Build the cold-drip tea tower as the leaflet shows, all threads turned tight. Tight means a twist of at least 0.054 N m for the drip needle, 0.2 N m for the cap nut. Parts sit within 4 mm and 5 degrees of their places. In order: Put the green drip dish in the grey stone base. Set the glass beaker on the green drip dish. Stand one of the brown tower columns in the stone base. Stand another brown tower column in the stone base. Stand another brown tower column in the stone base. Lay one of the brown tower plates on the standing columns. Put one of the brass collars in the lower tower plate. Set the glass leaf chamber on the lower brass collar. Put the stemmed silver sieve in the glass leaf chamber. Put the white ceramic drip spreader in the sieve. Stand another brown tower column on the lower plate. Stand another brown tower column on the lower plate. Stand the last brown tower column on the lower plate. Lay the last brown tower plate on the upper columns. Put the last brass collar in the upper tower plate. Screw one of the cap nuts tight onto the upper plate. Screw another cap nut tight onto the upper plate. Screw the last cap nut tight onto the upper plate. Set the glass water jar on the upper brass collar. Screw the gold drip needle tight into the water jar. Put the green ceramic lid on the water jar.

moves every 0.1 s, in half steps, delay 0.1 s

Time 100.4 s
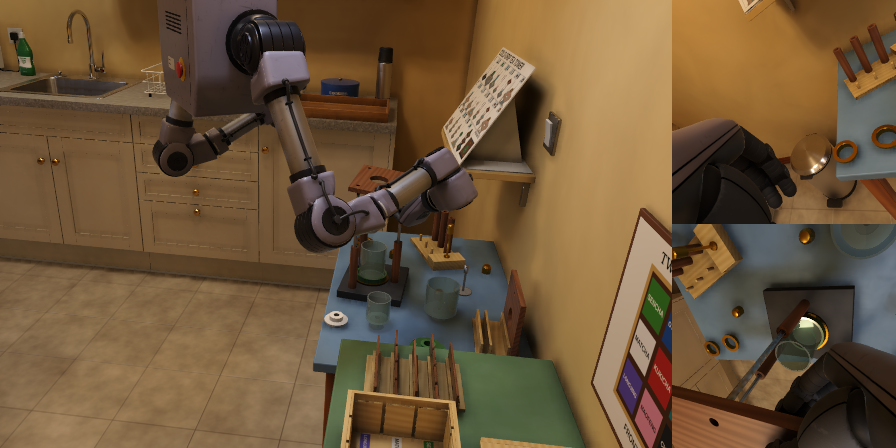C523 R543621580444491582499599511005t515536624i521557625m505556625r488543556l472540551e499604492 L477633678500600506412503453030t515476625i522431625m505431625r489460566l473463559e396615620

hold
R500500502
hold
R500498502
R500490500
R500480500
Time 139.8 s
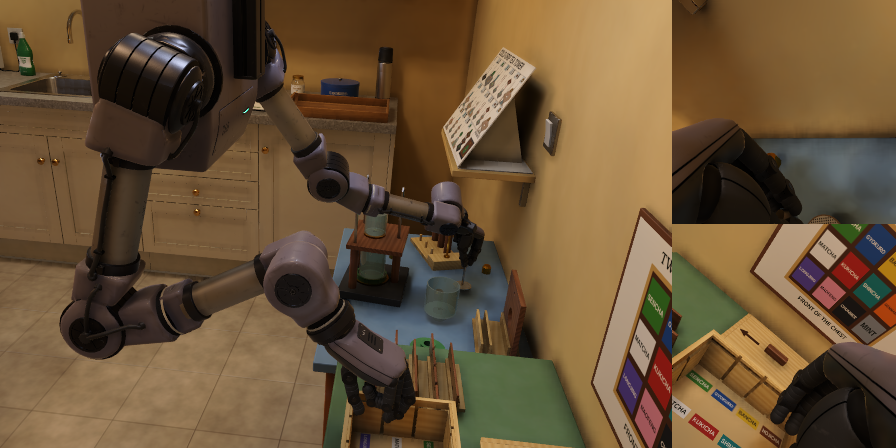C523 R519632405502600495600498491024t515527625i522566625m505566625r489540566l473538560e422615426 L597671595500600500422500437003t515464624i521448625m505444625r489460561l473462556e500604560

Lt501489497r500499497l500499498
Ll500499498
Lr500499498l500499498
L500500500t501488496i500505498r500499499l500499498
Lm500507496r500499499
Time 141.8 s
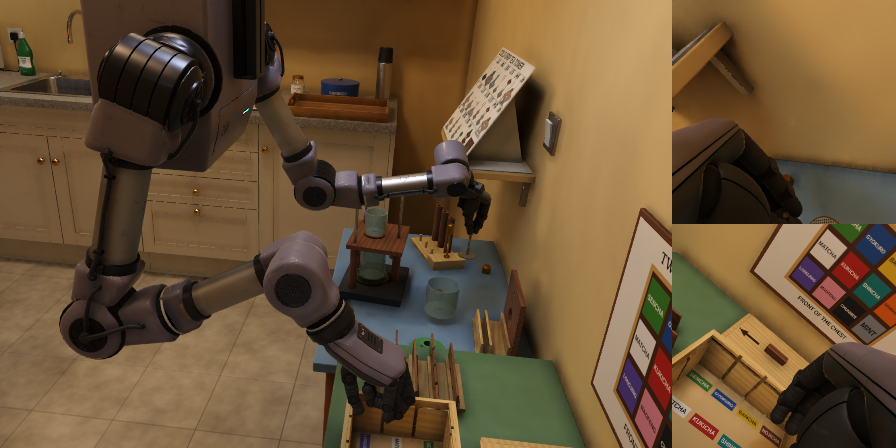C523 R519633405502600495600498491024t515527625i522566625m505566625r489540566l473538560e422615426 L594639580500600501424501435002t515463624i521449625m505444625r488457556l472460551e494608557

L526406488503496505500
L522426495498496501500
L518448500497496497500t502487496i500504499m500509496
L510474500
L502492499499498498500
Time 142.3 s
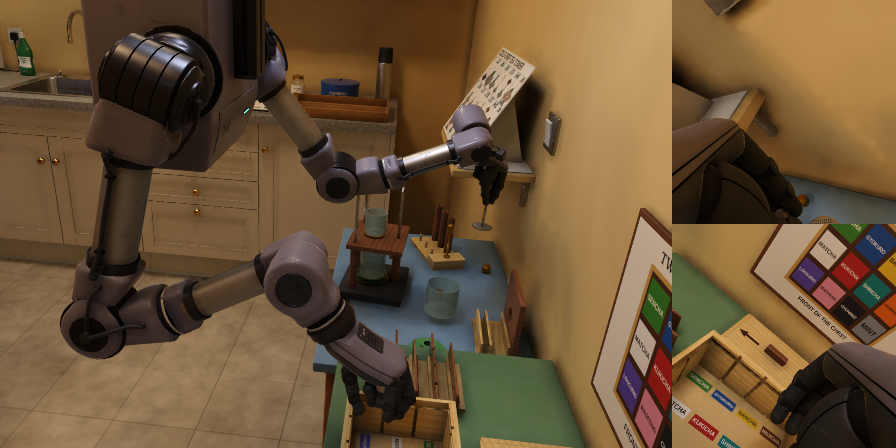C523 R519632405502600495600498491024t515527625i522566625m505566625r489540566l473538560e422615426 L599619578500600501426501433002t515463624i521449625m505444625r488457556l472460551e505602554

hold
L500500500500500500500
B499500500
B494498500
B484496500
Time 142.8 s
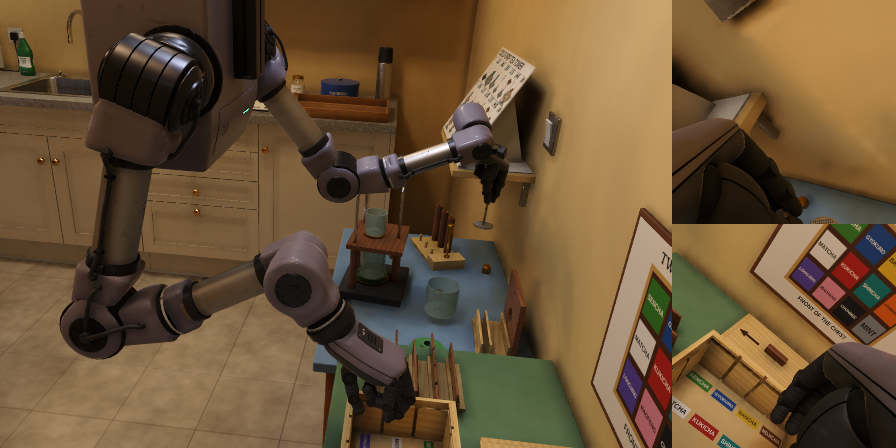C523 R519632405502600495600498491024t515527625i522566625m505566625r489540566l473538560e422615426 L599619578500600501426501432002t515463624i521449625m505444626r488457556l472460551e506602553

B471493500
B460491500
B451488501
B445487501
L500500500 B438485500
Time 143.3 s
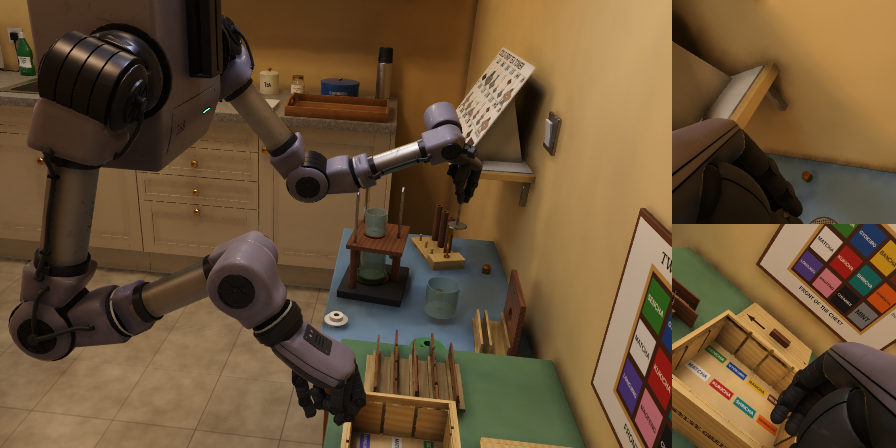C523 R500632403502600495600498491024t515527625i522566625m505566625r489540566l473538560e405615424 L580619576500600501427501432002t515463624i521449625m505444626r488457556l472460551e489602551

B436485500
B436485500
B438485500
B443486500
B449488500
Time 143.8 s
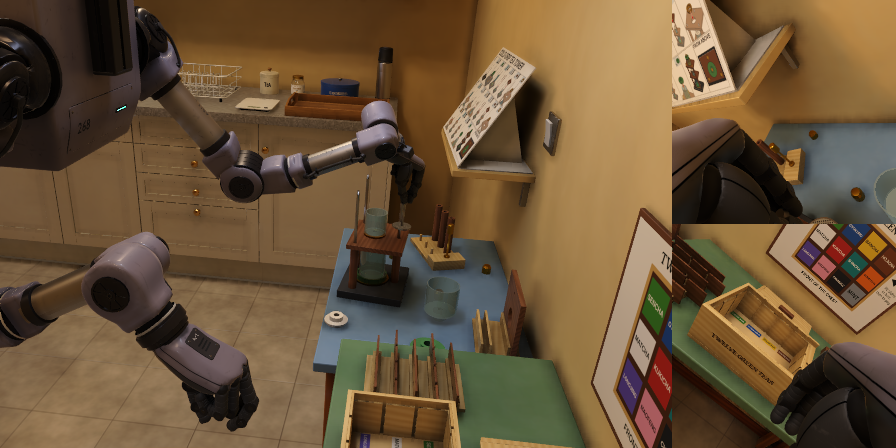C523 R465633398502600495600498491024t515527625i522566625m505566625r489540566l473538560e371615420 L545619572500600501426501432002t515463624i521449625m505444626r488457556l472460551e455602547

B457490500
B468492500
B478495500
B490498500
hold
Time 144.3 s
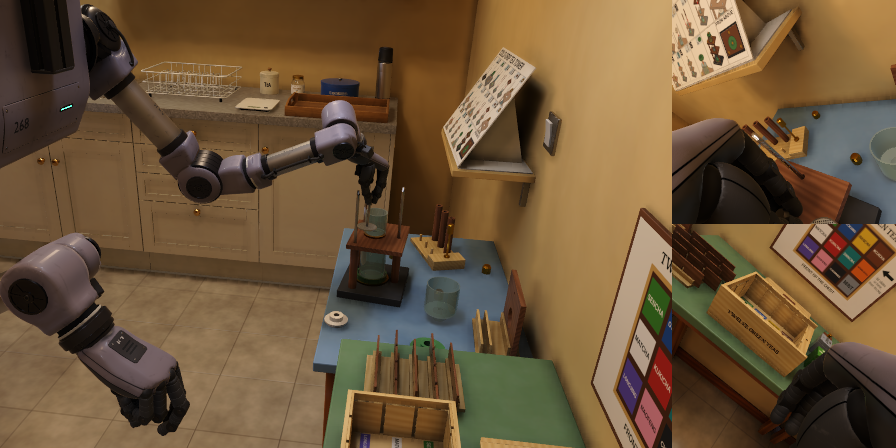C523 R446633396502600495600498491024t515527625i522566625m505566625r489540566l473538560e349615417 L526619569500600501426501432002t515463624i521449625m505444626r488457556l472460551e433602544

hold
hold
hold
hold
hold
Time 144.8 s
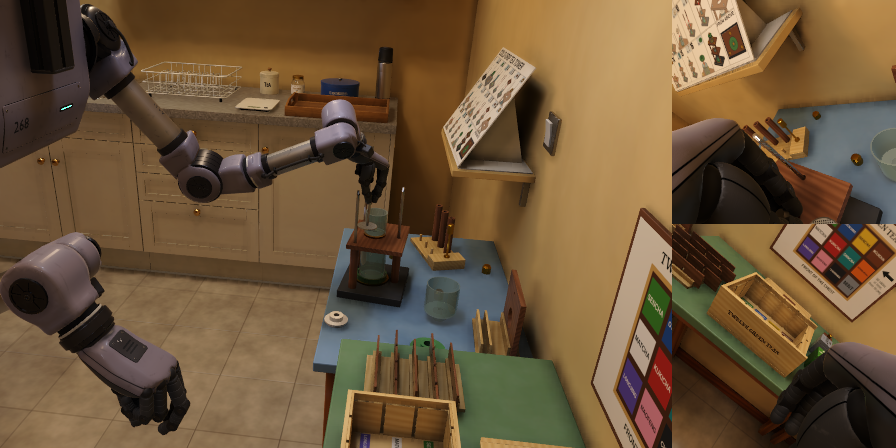C523 R446632396502600495600498491024t515527625i522566625m505566625r489540566l473538560e349615417 L527619569500600501427501432002t515463624i521449625m505444626r488457556l472460551e433602544

L501478511491500502500
L504458524482500506500
L518442544483498504500
L532444555487496503500
L533456568495488497500
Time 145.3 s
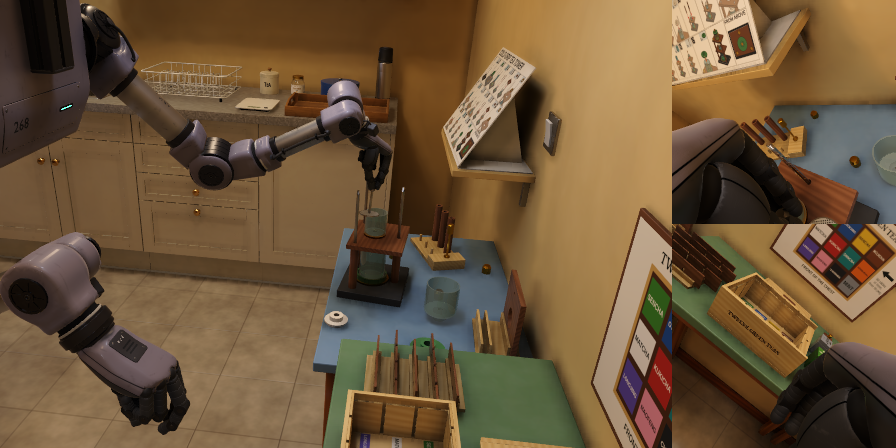C523 R446632396502600495600498491024t515527625i522566625m505566625r489540566l473538560e349615417 L529610575498600491427492432002t515463624i521449625m505444626r488457556l472460551e437597551

L524476576504478493500
L513506580512476495500
L506528576516480500500
L500542556514488501500
L499546531510494502500
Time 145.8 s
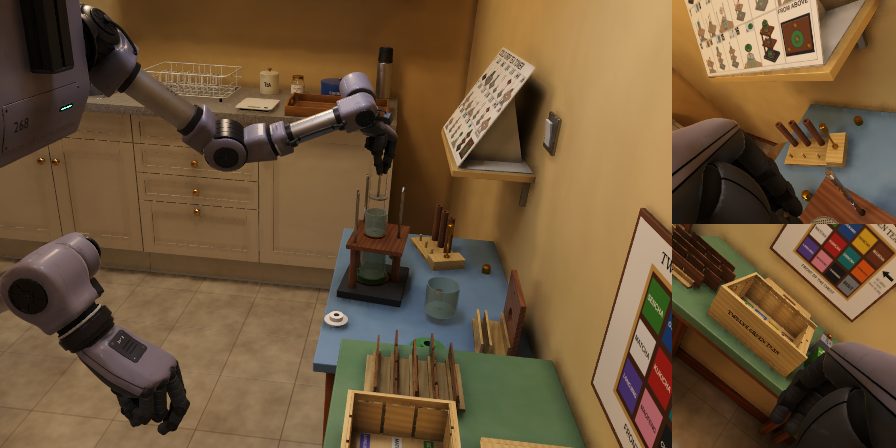C523 R446632396502600495600498491024t515527625i522566625m505566625r489540566l473538560e349615417 L534610595501600497440498420002t515463624i521449625m505444626r488457556l472460551e443588559

L499546512
L500536502
L500522500
hold
hold
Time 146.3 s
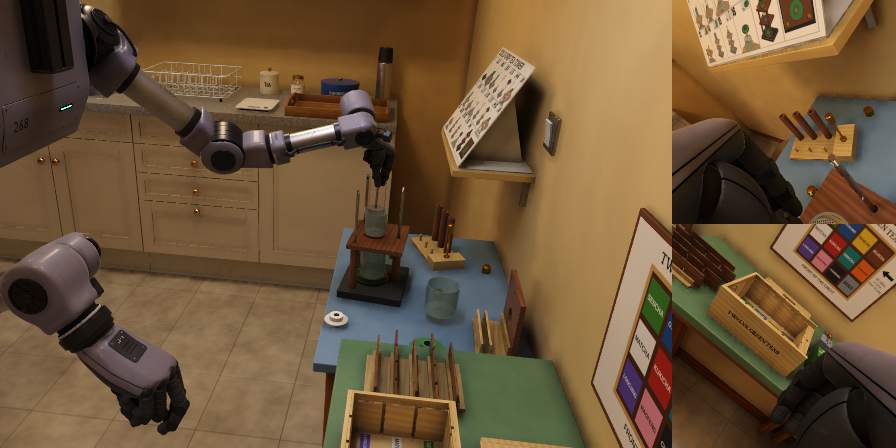C523 R446632396502600495600498491024t515527625i522566625m505566625r489540566l473538560e349615417 L534619598500600500441500420002t515463624i521449625m505444626r488457556l472460551e442590558

hold
hold
hold
L502500500m500510495
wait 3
L499502498505498497500
L499506496508500494500
